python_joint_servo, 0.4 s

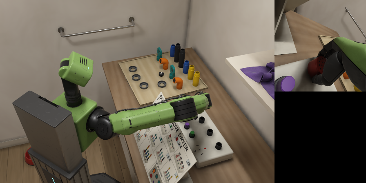R joints -33 125 95 52 55, 474 -326 77, 23 12 -97, 1 99 12, 44, tips 14 14 124, 24 73 126, 5 73 126, -10 43 56. Torso joints 539. Base. Camera -529 -727 1187, 62 42 -67, 55 -84 -2
arm.servo_j([-0.574, 2.183, 1.657, 0.916, 0.965])
arm.gripper.move(0.044)
arm.move_thumb(0.014, 0.014, 0.124)
arm.move_index(0.024, 0.073, 0.126)
arm.move_middle(0.005, 0.073, 0.126)
arm.move_ring(-0.010, 0.043, 0.056)
torso.move(0.539)
base.move(0.000, 0.000, 0.000)

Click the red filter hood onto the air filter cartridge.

arm.servo_j([-0.566, 2.182, 1.654, 0.925, 0.969])
arm.gripper.move(0.054)
arm.move_thumb(0.014, 0.008, 0.124)
arm.move_index(0.023, 0.079, 0.125)
arm.move_middle(0.004, 0.079, 0.126)
arm.move_ring(-0.010, 0.042, 0.057)
